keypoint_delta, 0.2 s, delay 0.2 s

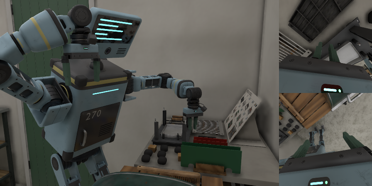R -196 90 773, 0 100 0, -63 0 -78, 110. L 310 448 1292, -1 100 0, -95 -1 -30, 22. Base. Camera 532, 0 18 98, 100 2 0

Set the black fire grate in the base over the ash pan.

R500500500 L523507476509501488498500512 B500500500
